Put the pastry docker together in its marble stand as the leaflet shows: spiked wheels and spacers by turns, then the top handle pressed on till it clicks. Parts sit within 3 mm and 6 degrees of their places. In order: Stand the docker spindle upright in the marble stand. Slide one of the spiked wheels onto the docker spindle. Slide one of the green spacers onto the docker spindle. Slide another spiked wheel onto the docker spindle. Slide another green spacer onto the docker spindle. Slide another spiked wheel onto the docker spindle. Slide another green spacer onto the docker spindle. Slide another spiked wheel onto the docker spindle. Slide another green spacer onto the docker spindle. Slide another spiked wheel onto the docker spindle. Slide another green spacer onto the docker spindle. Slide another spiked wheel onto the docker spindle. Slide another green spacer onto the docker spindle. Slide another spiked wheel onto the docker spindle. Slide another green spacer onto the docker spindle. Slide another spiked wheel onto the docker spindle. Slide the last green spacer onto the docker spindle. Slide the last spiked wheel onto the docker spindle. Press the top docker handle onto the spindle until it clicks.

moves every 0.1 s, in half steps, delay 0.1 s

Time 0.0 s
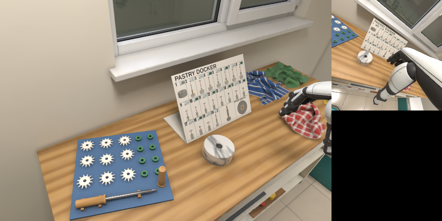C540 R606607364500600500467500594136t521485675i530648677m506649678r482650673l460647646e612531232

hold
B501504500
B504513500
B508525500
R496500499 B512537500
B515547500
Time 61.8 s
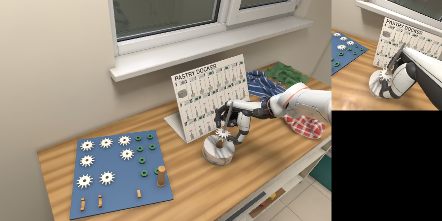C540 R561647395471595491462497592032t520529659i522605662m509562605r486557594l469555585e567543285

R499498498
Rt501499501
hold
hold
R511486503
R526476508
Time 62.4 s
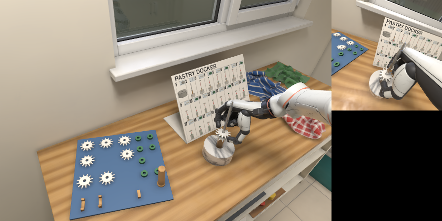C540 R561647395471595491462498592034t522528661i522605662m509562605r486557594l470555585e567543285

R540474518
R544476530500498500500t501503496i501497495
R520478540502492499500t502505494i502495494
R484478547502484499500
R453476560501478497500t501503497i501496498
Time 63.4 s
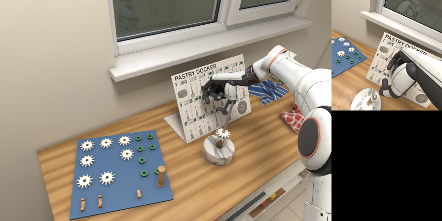C540 R547633419478597486444499583022t523535655i524595657m509562605r486557594l470555585e564555302

R423482465505526490500t500502500i500499500m500499500r499500500l501500500
R430490448505530490500i500498499
R427504440508526491500t501501500i500501500m500500501r500500501
R422520442506518492500
R422542450503502491500
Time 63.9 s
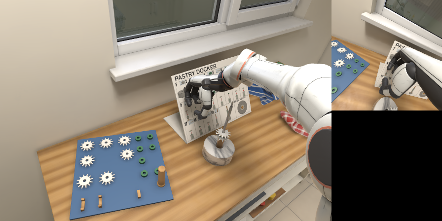C540 R528632408483598495463498593019t524538654i524594656m509561605r486557594l470555585e555542285

R425556460502488493500
R430568468501476496500
R437574475501470497500
R440578478501468497500
R439578480500466500500
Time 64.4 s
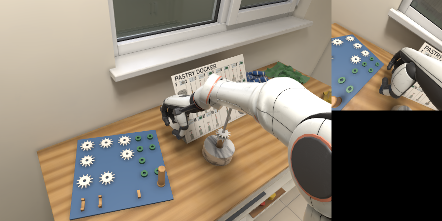C540 R509650399490599495448499585019t524538654i524595656m509562606r486557594l470555585e548541283

R441572486500472500500
R444566489500482500500
R458548493501490502500
R472528497
R487512500
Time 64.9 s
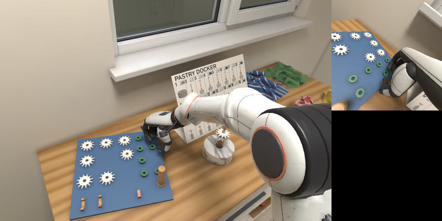C540 R495668395493599493433500574019t524538654i524595656m509562606r486557594l470555585e543547294

hold
hold
hold
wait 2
R502498499
R503498501
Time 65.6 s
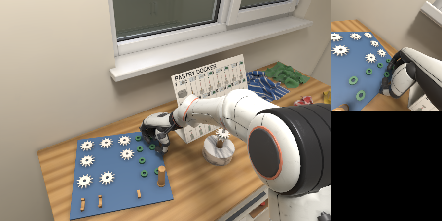C540 R493669395492599493433500574019t524538654i524595656m509562606r486557594l470555585e542548295

hold
hold
hold
R499510511502500499500
R497522524503500501500
R498528526
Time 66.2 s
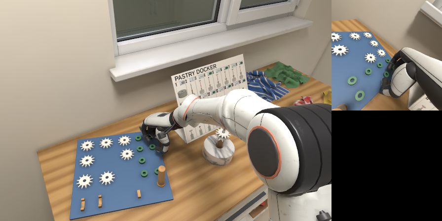C540 R494670397492599494433499574019t524538654i524595656m509562606r486557594l470555585e542549296

R500526519503500501500
R501522508
R501520502
R502510499
hold
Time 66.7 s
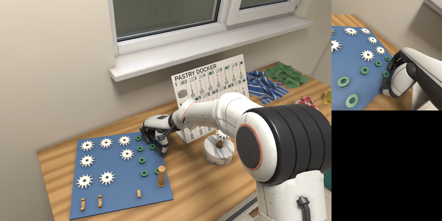C540 R493677401491599494433498574019t524538654i524595656m509562606r486557594l470555585e541554302

hold
Rt500502500i500497500
Rt500505500i500495500
R499500498
Ri501495500
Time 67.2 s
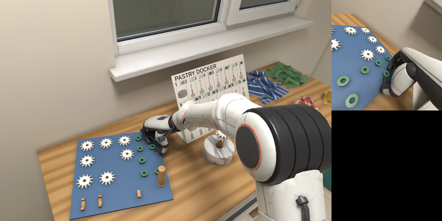C540 R493677401491599495433498574014t524541654i524592656m509562606r486557594l470555585e541554302

Ri501495500
Rt500501500
Rt500502500i500495500
Rt500499500i499500500
Rt500501500i500498499m500500498r500500498l500500498
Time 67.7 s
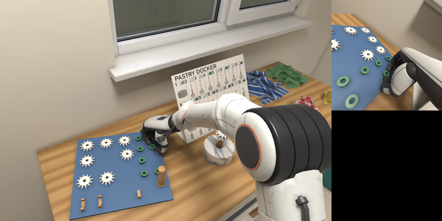C540 R493677401491599495433498574009t524544654i525586657m509562606r486557594l470555585e541554302

Rt500503499i500497498m500499495r500500496l501500496
Rr500500496
Rt501505499i501496499m500500495r500500496l501501496
Rm500500495r500500496l501501496
Rr500500496
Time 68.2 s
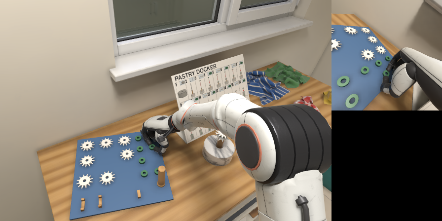C540 R493678401491599495433498574008t525544654i525586656m509561599r486557588l470556579e541554302

Rt500504499i500496499m500500496r500501496l500501497
R502496499m500500496r500501496l500501497
R502482499
R506464498m500500496r499501496l500501497
R512442492500502500500
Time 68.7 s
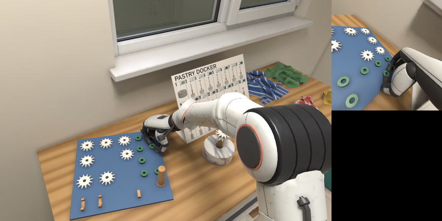C540 R493675401491599495433498574007t524545654i525586657m509561593r487557583l470558575e541554301

R520428483m500501497r499501497l500501498
R530424463500504500500m500502498r500502498l500501498
R539430445500506500500
R544428441498508501500
R548424448497508499500m500501499r499502499
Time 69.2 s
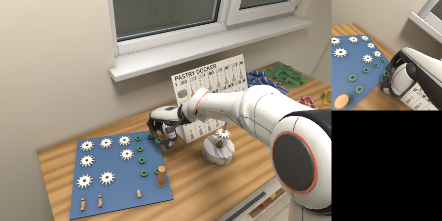C540 R501656392490599496436497577008t524545654i525586657m509563589r486560580l469559572e545543287

R552422468497508499500
R556416485496510499500
R561414505496510499500
R559416520497508497500
R558418527497508497500
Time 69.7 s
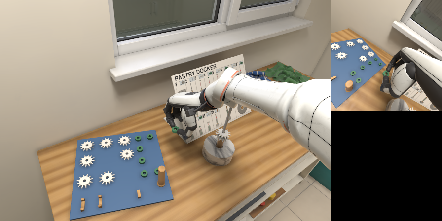C540 R516634388490599496444497583009t524545654i525586657m509564589r485561579l469559572e551535270

R559416531497510499500
R560418528497510499500
R560420528497508499500
R565426525499508498500
R575438522499508498500
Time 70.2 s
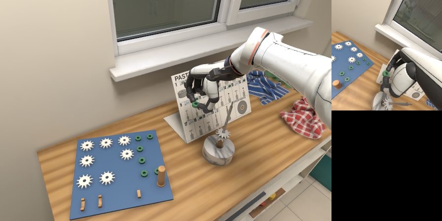C540 R532612396491599495451499587009t524545654i525586657m509564589r485561579l469559572e554535270

R588458511
R598480503500502500500
R596496497
R587504494
R565504493
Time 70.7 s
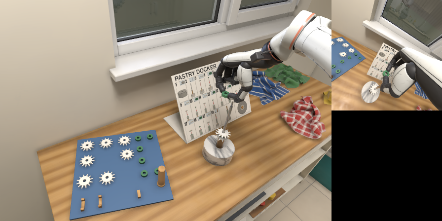C540 R557605399490599496454499589009t524545654i525586657m509564589r485561579l469559572e559536273

R544502494
R522500495
hold
hold
hold
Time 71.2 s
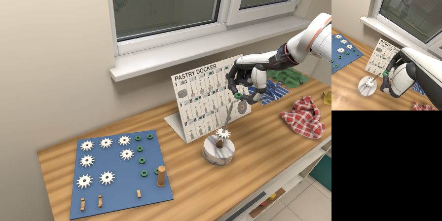C540 R565606398491599496454500589009t524545654i525586657m509564589r485561579l469559572e562537275

hold
hold
R499498498
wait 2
R487504492498500501500
R475510487496500499500
R480514490
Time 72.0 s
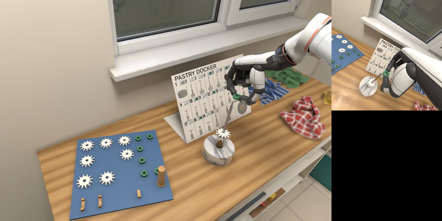C540 R563606397491599494454501589009t524545654i525586657m509564589r485561579l469559572e562537275

R490520495
R499524496
R501526497
R501522497
R499520498
